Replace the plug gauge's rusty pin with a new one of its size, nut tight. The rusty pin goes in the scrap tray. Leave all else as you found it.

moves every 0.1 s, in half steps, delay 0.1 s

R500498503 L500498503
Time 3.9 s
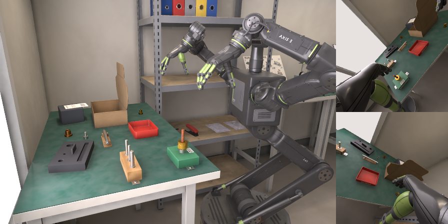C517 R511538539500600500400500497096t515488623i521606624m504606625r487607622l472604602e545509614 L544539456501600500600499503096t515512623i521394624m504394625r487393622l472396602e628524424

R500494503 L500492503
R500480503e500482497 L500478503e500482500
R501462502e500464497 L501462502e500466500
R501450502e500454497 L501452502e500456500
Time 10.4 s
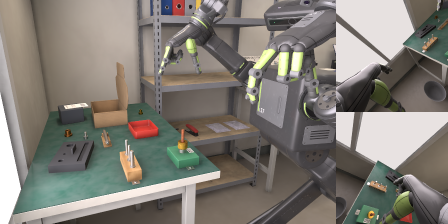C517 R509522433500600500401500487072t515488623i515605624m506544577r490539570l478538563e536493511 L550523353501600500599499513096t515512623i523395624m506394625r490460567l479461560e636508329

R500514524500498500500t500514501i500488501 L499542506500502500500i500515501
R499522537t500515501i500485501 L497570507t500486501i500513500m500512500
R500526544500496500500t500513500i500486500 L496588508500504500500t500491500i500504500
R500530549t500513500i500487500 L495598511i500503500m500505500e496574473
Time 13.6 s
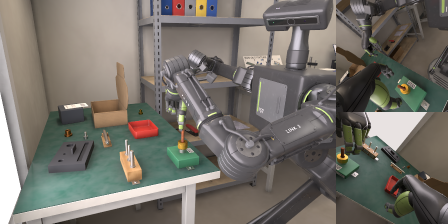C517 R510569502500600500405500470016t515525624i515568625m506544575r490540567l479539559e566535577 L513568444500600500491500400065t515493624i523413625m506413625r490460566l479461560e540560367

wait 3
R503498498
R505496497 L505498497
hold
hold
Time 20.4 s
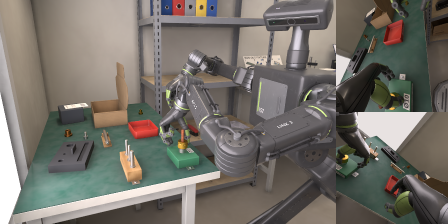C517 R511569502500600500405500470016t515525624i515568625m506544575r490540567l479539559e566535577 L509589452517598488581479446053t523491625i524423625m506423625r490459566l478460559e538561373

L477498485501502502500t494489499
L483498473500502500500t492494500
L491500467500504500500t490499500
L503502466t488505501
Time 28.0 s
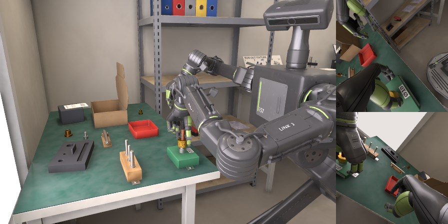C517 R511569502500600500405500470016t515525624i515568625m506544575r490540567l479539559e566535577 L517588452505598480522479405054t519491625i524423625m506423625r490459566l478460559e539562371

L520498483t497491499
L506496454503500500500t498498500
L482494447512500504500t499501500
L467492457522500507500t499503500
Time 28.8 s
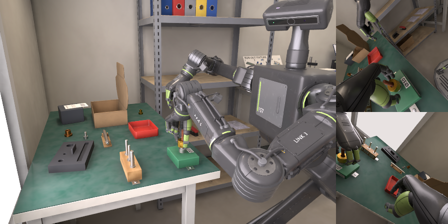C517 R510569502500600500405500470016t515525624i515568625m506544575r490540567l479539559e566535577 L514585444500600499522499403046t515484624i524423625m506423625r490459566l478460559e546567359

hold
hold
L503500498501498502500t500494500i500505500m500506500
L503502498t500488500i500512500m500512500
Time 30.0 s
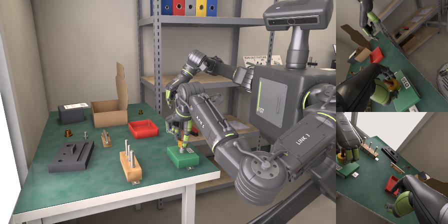C517 R510569502500600500405500470016t515525624i515568625m506544575r490540567l479539559e566535577 L514585444500600500527500404025t515472624i524432625m506433624r490460562l479460556e547568357

L502492499500476500500r500500497l500499498
L502494499500464500500l501499498
L503496498500440500500t505466485i496519494m498517493r500499497l500499498
L503496498500418500500t505467486i496518494l500499498
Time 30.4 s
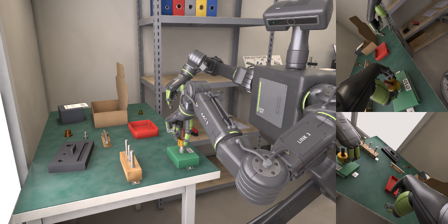C517 R510569502500600500405500470016t515525624i515568625m506544575r490540567l479539559e566535577 L514585444500600500547500412025t514472624i525432625m507433625r490460559l479459553e547567357

L502496499500408500500t505468487i497517495m499516494r499499498
L503496500500404503500t505469488m500515494l500499498
L503496500500404503500r500499499e465478554
L503494500500406500500e459438553
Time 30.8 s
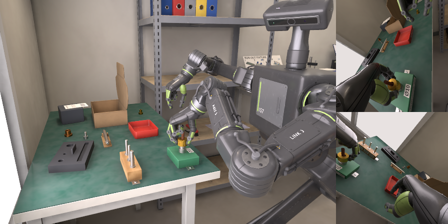C517 R510569502500600500405500470016t515525624i515568625m506544575r490540567l479539559e566535577 L515584444500600500595500469025t515472624i524432625m507433625r490458557l478458551e542565364

L502494499500404500500t504470489i498517495r500499499e457404557
L500494497498404501500t504471489m499514495r499499499e462394564
L500494497498404501500i498516495e468398569
L500492497500410500500t504471489i497515495m499513495e483394569
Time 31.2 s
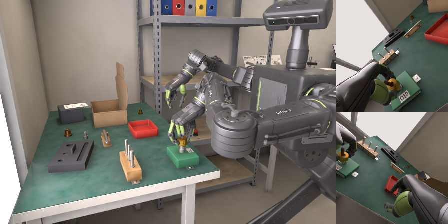C517 R510569502500600500405500470016t515525624i515568625m506544575r490540567l479539559e566535577 L515584444500600500593500537025t515473624i524432625m506434625r490457556l478458551e534545377

L499490498500442500500e494418546
L500490497500478500500t503472490m500512495e500460517
Le501482502
Lt503470489i499516495m500513495
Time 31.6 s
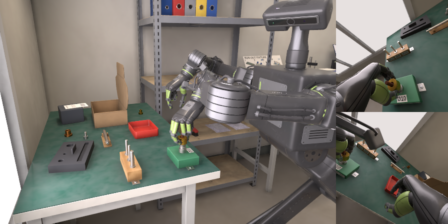C517 R510569502500600500405500470016t515525624i515568625m506544575r490540567l479539559e566535577 L514583444500600500580500560025t515473624i523432625m506434625r489457556l478458551e534534382

hold
hold
hold
L502486499
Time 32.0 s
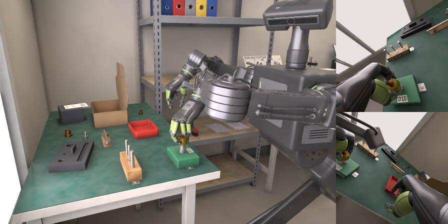C517 R510569502500600500405500470016t515525624i515568625m506544575r490540567l479539559e566535577 L514583444500600500580500560025t515473624i524432625m507434625r489457556l478458551e534533382

L503472498e504470499
L504460499t504471489m499512495e508450501
L503452500e512440504
L502434499e520424503
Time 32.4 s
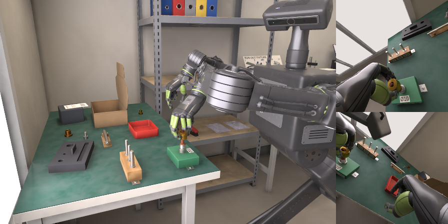C517 R510569502500600500405500470016t515525624i515568625m506544575r490540567l479539559e566535577 L515577444500600500580500560025t515473624i524432625m506434625r489457556l478458551e535527382

L505424489502502499500e530412491
L509446454500512500500t504470488m500513495e544418449
R503498493500498500500 L516478415501526502500e559438404
R504496468499496498500 L519496396503532500500e563472379
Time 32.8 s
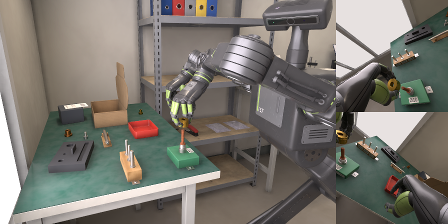C517 R510569502500600500405500469016t515525624i515568625m506544575r490540567l479539559e566535577 L516566435499600500586501552025t516473624i524432625m506434625r489457556l478458551e545508372

R506496439496492498500 L521500392502534499500e564506373
R507498417496490498500 L518504394499534498500e569528377
R506496405493488497500 L516504395500532500500e581544379
R507496399493486497500 L519504396500532500500e593558382
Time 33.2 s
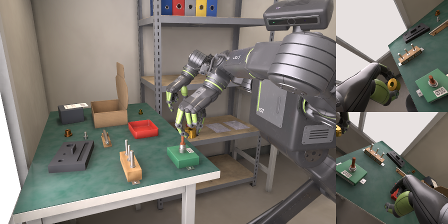C517 R511568488502600497407500464016t515525624i515568625m506544575r490540567l479539559e557532572 L519567415500600500595500532025t516473624i524432625m507434625r489457556l478458551e555510350

R509496395493486497500e428474436 L521502394500532500500
R509496393493486497500e429476428 L519502396500532500500
R509496395493486497500e437478425 L518502404500530500500
R508496401493486497500 L515502418498526501500
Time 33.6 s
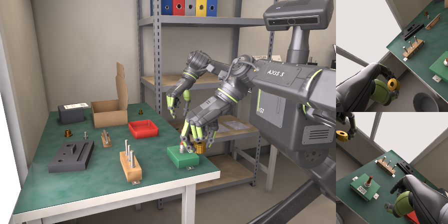C517 R512568465504600493411501454016t515525624i515568625m506544575r490540567l479539559e541527558 L522567393500600501600500509025t516473624i524432625m507434625r489457556l478458551e578522327

R507496409493488497500 L512500437498520501500
R506496422493490497500 L507498465500512500500
R504498440493492497500 L503496490500504500500
R502500469
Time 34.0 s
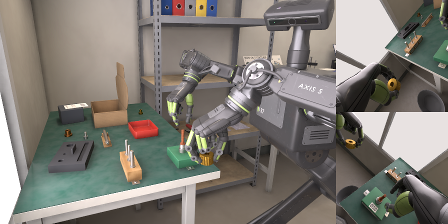C517 R513567446507599489416500446016t515525624i515568625m506544575r490540567l479539559e530524543 L523568381500600501600500496025t516473624i524432625m507434625r489457556l478458551e594531319

hold
R502500503
L502498503
hold
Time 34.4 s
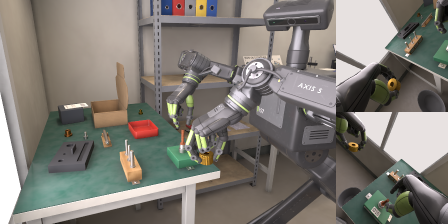C517 R513568443508599488416500446016t515525624i515568625m506544575r490540567l479539559e528525539 L523568382500600500600500496025t516473624i524432625m507434625r489457556l478458551e594531319

hold
R501498502
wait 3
R501498504 L502496503
R502498506 L502496506
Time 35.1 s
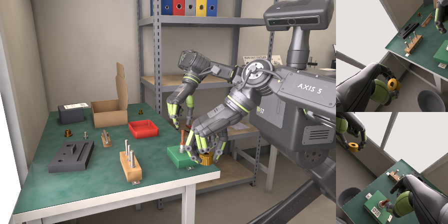C517 R513568443508599488416500446016t515525624i515568625m506544575r490540567l479539559e528525539 L523568382500600500600500496025t516473624i524432625m507434625r489457556l478458551e594531319

hold
R502498503
hold
hold
R501514502t500506500i500495500 Lt502470489i497517495
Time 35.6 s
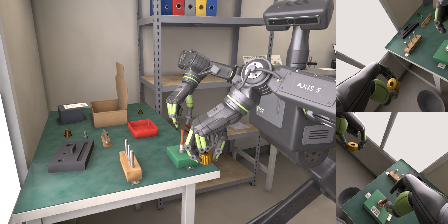C517 R513568444508599488416500446016t515525624i515568625m506544575r490540567l479539559e528525540 L523568382500600500600500496025t516473624i524432625m507434625r489457556l478458551e594530320

R501532502
R501544504i500495500
R501546504t500505500i501495500
R500542503t500504500i501495500
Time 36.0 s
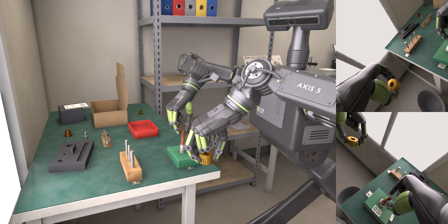C517 R512575444508599488416500446008t515531624i515563625m506544575r490540567l479539559e528528540 L523568382500600500600500496025t515473624i523432625m506433625r489457556l478458551e594530320

R501532502t500504500i501495500 Lt503471489i498516495
R502518503t500505500i500495500
Rt500505500i500495500
Rt499500500i500495500
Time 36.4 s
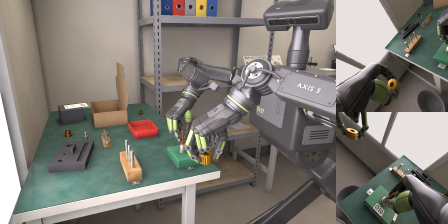C517 R512582444508599488416500446001t515535625i516558626m506544575r490540567l479539559e527532540 L523568382500600500600500496025t515473624i523432625m506433625r489457556l478458551e594530320

Rt500504498i501496498m500500499r500500499
Rt500509497i501493497m500500497r500500497l500500498
Rt501510497
Ri501493498m500500497r500500497l501500497
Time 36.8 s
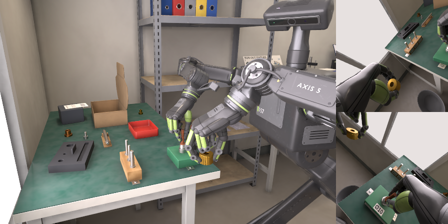C517 R512582444508599488416500446000t515536624i516556625m506544573r490540565l479539558e527532540 L523568382500600500600500496025t515473624i523432625m506433625r489457556l478458551e594530319

Rm500500497r500500497
Rm500500497r500500497l501501498
Rm500500497r500500497l500500498
R501496502
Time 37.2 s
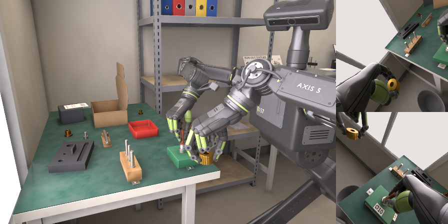C517 R512582444508599488416500446000t515536624i516557626m506544569r490540561l479540555e527532540 L523568382500600500600500496025t515473624i523432625m506433625r489457556l478458551e594530320

R501486502m500500497r500501497l500501498e502484496
R501472502
R501454502m500500497
R499444506501500502500
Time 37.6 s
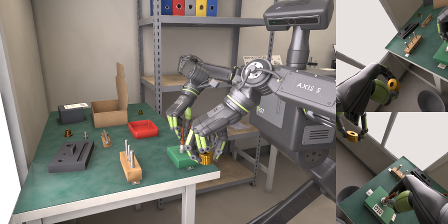C517 R512578444508599488416500446000t515536624i516557626m506544566r490541558l479541553e527530540 L523568382500600500600500496025t515473624i523432625m506433625r489457556l478458551e594530320

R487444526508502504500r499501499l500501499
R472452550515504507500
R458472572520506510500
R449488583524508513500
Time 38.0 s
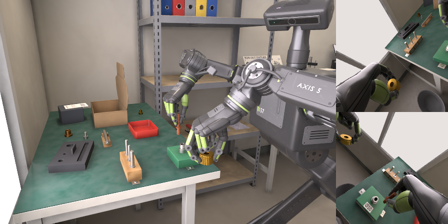C517 R508567451504600495415501447000t515536624i516557626m506544565r490541558l478542552e530524543 L523568382500600500600500496025t515473624i523432625m506433625r489457556l478458551e594530319

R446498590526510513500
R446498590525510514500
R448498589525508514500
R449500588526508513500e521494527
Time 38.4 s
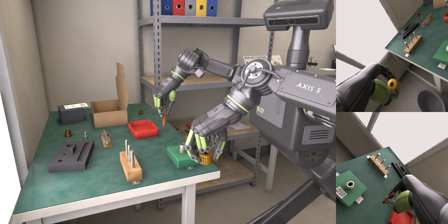C517 R496567471495599514411502454000t515540623i517553625m506544565r490541558l478542552e535523550 L523568382500600500600500496025t515473624i523432625m506433625r489457556l478458551e594530320

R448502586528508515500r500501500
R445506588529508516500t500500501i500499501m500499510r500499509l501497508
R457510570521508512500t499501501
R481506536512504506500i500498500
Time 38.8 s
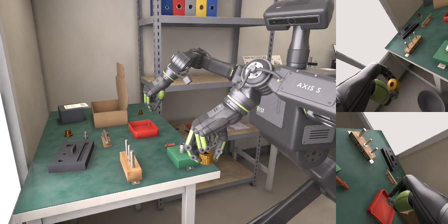C517 R485568490487593534409502460000t515540624i516553626m506543570r490541562l479539556e539523556 L523568382500600500600500496025t515473624i523432625m506433625r489457556l478458551e594530319

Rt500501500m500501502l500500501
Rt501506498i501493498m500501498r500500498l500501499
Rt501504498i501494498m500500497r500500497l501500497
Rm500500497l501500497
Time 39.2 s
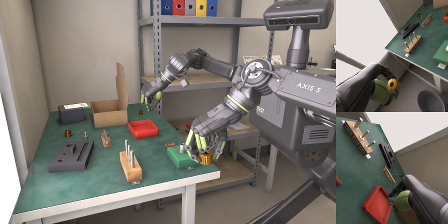C517 R483569493486592537408502460000t515541624i517552626m506544573r490540565l479539559e540524556 L523568382500600500600500496025t515473624i523432625m506433625r489457556l478458551e594530319

Rm500500497r500500498
R511504487493500497500t500502499i500499499m500500499 Lt504471489
R522512469487498495500t500495500i499507500m500500501r500500501l500500501
R535520453479496491500t500488501i498514501m500500504r500500502l500500502
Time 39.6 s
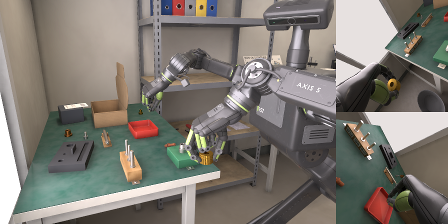C517 R485570491487593534408502460000t515539624i517552625m506544570r490540563l479539557e540524556 L523568382500600500600500496025t515473624i523432625m506433625r489457556l478458551e594530319

R543526440474496487500t500487501i498515501
R547530435471496486500i499510500r500500502l500500502
R547534435468496486500
R544540437473496490500
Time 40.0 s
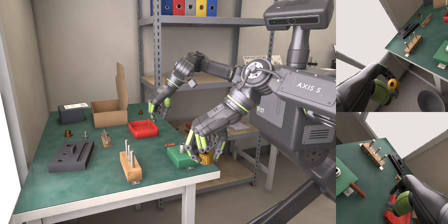C517 R493576477494599515410501457013t515527625i515566625m506544574r490540565l479539559e538527555 L523568382500600500600500496025t515473624i523432625m506434625r489457556l478458551e594530319

R540546442483496493500
R535544453487498495500
R528538463489498495500
R517524478
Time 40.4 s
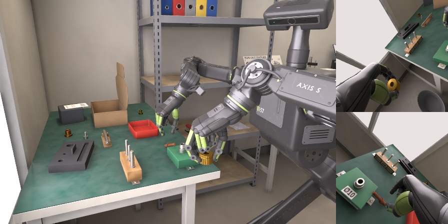C517 R501587463500600501411500455014t515526625i515567625m506544574r490540566l479539560e533534551 L523568382500600500600500496025t515473624i523432625m506434625r489457556l478458551e594530319

R507510493e495500493
R503502500e500494500
hold
hold
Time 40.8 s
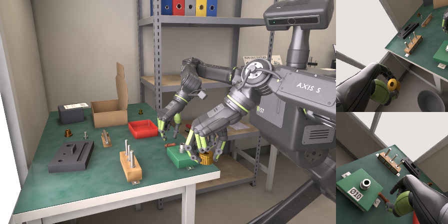C517 R502588462500600500411500454014t515526625i515567625m506544574r490540566l479539560e533534550 L523568382500600500600500496025t515473624i523432625m506434625r489457556l478458551e594530319

hold
R501502502
R500506503500502500500
R501510504
R502510503
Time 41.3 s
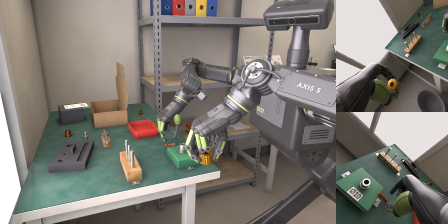C517 R502590462500600500411500455014t515526625i515567625m506544574r490540566l479539560e532535550 L523568382500600500600500496025t515473624i523432625m506434625r489457556l478458551e594530319

R501510502
R501508502498502501500
R500508503
R501510504
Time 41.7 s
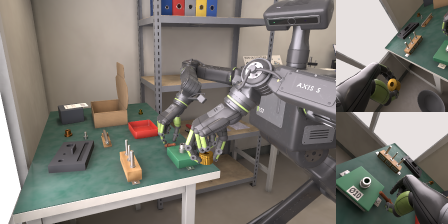C517 R502592463500600500410500456014t515526625i515567625m506544574r490540566l479539560e532536550 L523568382500600500600500496025t515473624i523432625m506434625r489457556l478458551e594530319

R501510502
R501510502
R501510502
R501508502
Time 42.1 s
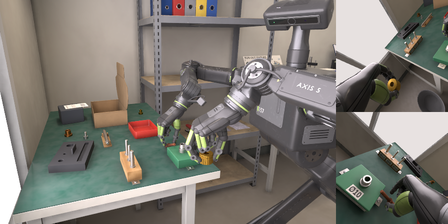C517 R502595463500600500410500456014t515526625i515567625m506544574r490540566l479539560e532538550 L523568382500600500600500496025t515473624i523432625m506434625r489457556l478458551e594530319

R503506500
R503504500
R503504500
hold
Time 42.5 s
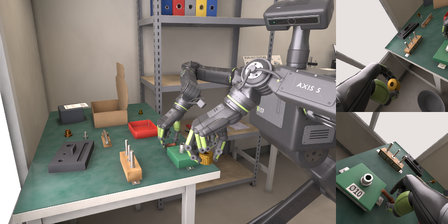C517 R502597463500600500410500456014t515526625i515567625m506544574r490540566l479539560e532539550 L523568382500600500600500496025t515473624i523432625m506434625r489457556l478458551e594530319

hold
Rt500503500i500499500
Rt500507499i500496500
Ri500496500
Rt500505500i500496500
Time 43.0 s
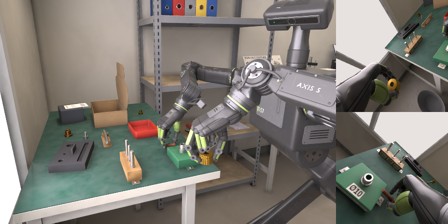C517 R502597463500600500410500456009t515530624i515565625m506544574r490540566l479539560e532539550 L523568382500600500600500496025t515473624i523432625m506434625r489457556l478458551e594530319

Rt500503500i500495500
Rt500503500
Rt500504500i501495500
Rt500504500i501495500
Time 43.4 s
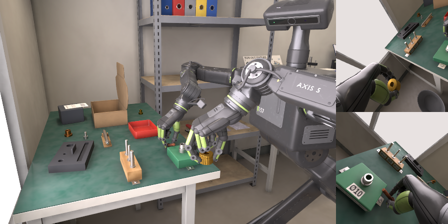C517 R502597463500600500410500456002t515534624i516559625m506544574r490540566l479539560e532539550 L523568382500600500600500496025t515473624i523432625m506434625r489457556l478458551e594530319

Rt500504500i501495500
Rt500503499i500497499
Rt501506497i501494497m500500497r500500497l500501498
Rl501500497
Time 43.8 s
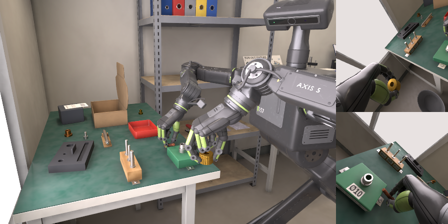C517 R502597463500600500410500456000t515536625i516557626m506544574r490540566l479539560e532539550 L523568382500600500600500496025t515473624i523432625m506434625r489457556l478458551e594530319

Rt501508498i501492498m500500497r500500497l501500497
Rm500500497r500500497l501501498
Rm500500497l500500498
Rm500500497r500500497l500500498
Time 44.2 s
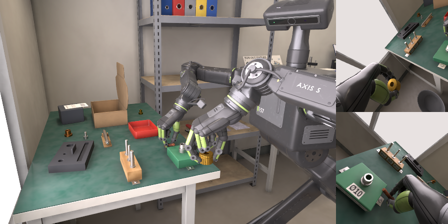C517 R502597463500600500410500456000t515536624i516557626m506544570r490540562l479540556e532539550 L523568382500600500600500496025t515473624i523432625m506434625r489457556l478458551e594530319

hold
Rm500500497r500501498l500501498
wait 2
R501486502
R501474502
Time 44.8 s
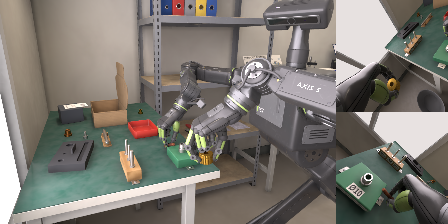C517 R502597463500600500410500456000t515536624i516557626m507544566r490541559l478540553e532539550 L523568382500600500600500496025t515473624i523432625m506434625r489457556l478458551e594530319

R501460502
R501450504
R491442519504502502500
R479446537510504503500
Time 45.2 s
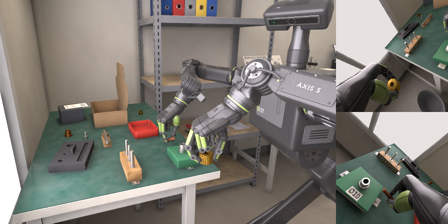C517 R501589463500600500410499456000t515536624i516557626m507544566r490541559l478540553e533535551 L523568382500600500600500496025t515473624i523432625m506434625r489457556l478458551e594530319

R468466552512504504500
R460486565515504507500
R457500570517504507500
R457502570517506507500e520496525
